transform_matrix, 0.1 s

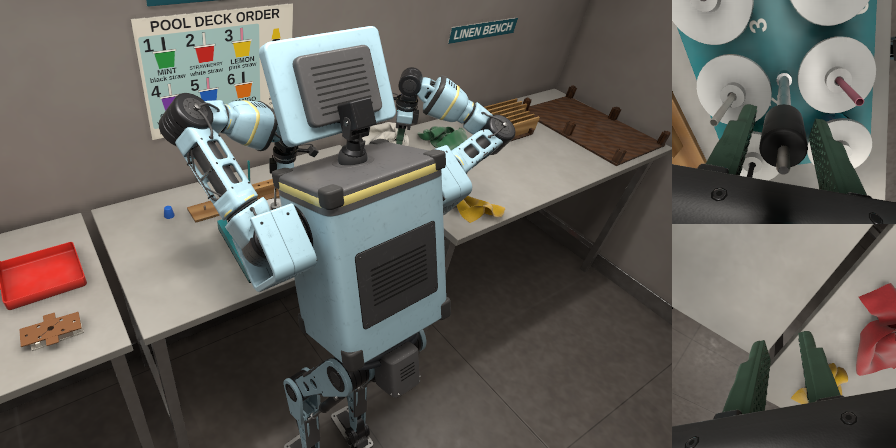R 334 -411 264, 0 0 -100, 74 -68 0, 26. L 351 23 194, 0 -1 -100, -89 47 -1, 46. Base. Camera -671 648 1086, 59 -49 -64, -58 -81 9
right matrix: 0.676 0.737 0.000 0.334 0.737 -0.676 -0.004 -0.411 -0.003 0.003 -1.000 0.264; gripper: 0.026
left matrix: -0.465 -0.885 0.002 0.351 -0.885 0.465 -0.007 0.023 0.005 -0.005 -1.000 0.194; gripper: 0.046
base: 0.000 0.000 0.000

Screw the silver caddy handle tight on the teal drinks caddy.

right matrix: 0.676 0.737 0.001 0.334 0.737 -0.676 -0.004 -0.411 -0.003 0.004 -1.000 0.264
left matrix: -0.378 -0.926 0.003 0.352 -0.926 0.378 -0.005 0.023 0.003 -0.004 -1.000 0.194
